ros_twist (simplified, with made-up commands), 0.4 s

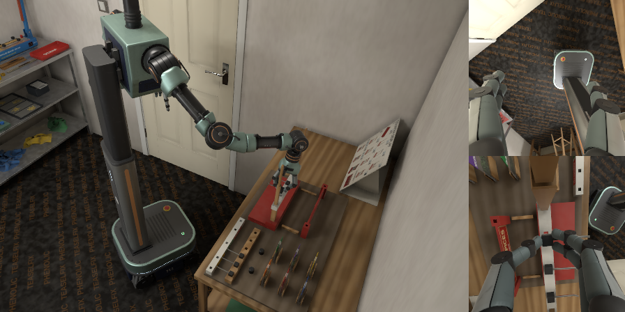R 398 -637 212, -20 -6 -98, -47 88 5, 13, tips 0 -15 145, 12 15 146, -12 15 146. L 243 255 185, 0 4 -100, -5 -100 -4, 126, tips 0 75 145, 12 -74 147, -12 -74 147. Base. Camera -400 -1399 1329, 43 61 -66, 84 -54 5

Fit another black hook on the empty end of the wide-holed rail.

right_twist: {linear: {x: -0.003, y: -0.003, z: -0.030}, angular: {x: -0.02, y: -0.01, z: -0.02}}
right_gripper: {position: 0.000}
right_thumb: {thumb_x: 0.000, thumb_y: 0.000, thumb_z: 0.000}
right_index: {index_x: 0.000, index_y: 0.000, index_z: 0.000}
right_middle: {middle_x: 0.000, middle_y: 0.000, middle_z: 0.000}
left_twist: {linear: {x: 0.000, y: 0.000, z: 0.000}, angular: {x: 0.00, y: 0.00, z: 0.00}}
left_gripper: {position: 0.126}
left_thumb: {thumb_x: 0.000, thumb_y: 0.000, thumb_z: 0.000}
left_index: {index_x: 0.000, index_y: 0.000, index_z: 0.000}
left_middle: {middle_x: 0.000, middle_y: 0.000, middle_z: 0.000}
cmd_vel: {linear: {x: 0.000, y: 0.000}, angular: {z: 0.000}}
